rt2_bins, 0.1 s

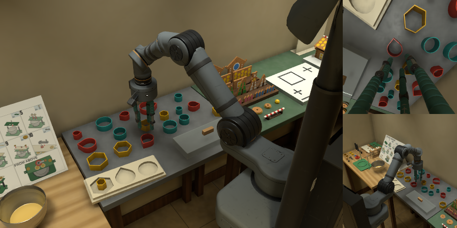R 637 22 72, -1 1 -100, 46 89 0, 43. Base. Camera -233 677 944, 59 -53 -61, -68 -73 -2

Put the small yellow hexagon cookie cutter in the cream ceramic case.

0 134 108 127 128 128 127 169 128 128 128
